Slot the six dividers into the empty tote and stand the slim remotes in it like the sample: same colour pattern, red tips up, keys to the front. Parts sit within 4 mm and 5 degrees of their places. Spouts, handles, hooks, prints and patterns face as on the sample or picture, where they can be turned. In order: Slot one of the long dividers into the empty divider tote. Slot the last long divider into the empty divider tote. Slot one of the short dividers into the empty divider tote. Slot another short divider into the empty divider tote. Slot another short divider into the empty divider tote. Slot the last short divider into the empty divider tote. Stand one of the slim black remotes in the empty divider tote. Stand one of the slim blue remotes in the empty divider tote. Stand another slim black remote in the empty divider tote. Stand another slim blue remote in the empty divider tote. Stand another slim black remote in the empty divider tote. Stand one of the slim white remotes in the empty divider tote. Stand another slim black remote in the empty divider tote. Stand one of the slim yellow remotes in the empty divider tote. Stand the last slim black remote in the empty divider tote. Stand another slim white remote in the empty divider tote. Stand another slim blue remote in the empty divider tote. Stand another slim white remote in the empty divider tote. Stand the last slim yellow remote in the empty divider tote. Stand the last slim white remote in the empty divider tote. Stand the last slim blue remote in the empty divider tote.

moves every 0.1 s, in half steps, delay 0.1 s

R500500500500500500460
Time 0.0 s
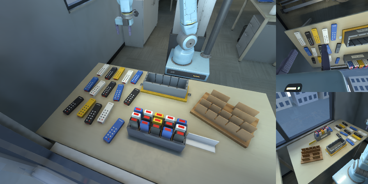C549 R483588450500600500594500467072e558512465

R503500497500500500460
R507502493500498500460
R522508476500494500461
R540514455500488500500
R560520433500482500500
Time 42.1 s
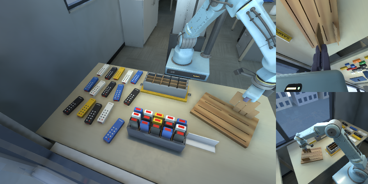C549 R613614336500600500579500561002e586532404

R401500574500540500500
R401500574500542500500
R399500574501542501500
R397500575503540500500
R397500575501540499500
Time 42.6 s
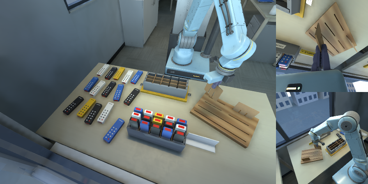C549 R585614356500600499596500526002e577520423

R400500575500542500500
R400502575501542501500
R399502574501542501500
R404500568500538500500
R414500564500534500500
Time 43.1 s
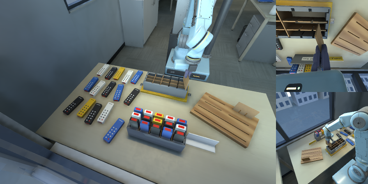C549 R558614377500600500599500487002e572514438

R429504553500528500500
R449506539501522501500
R470508521501514501500
R486510508
R494508503
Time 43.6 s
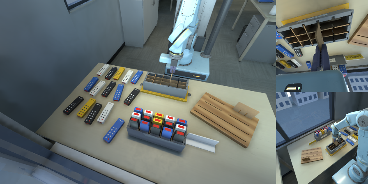C549 R544615387500600500594500467002e570513444

hold
hold
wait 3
R500502500
R500508500
R500514500
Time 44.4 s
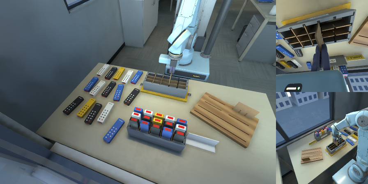C549 R543616388500600500595500467002e569513444

R500526500
R500538500
R500550500
R500560500
R501564501
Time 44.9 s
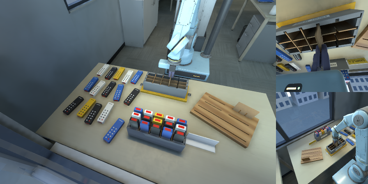C549 R543626388500600500595500467002e566515439

R501560501
R501550501
R500538500
R500522500
R500512500
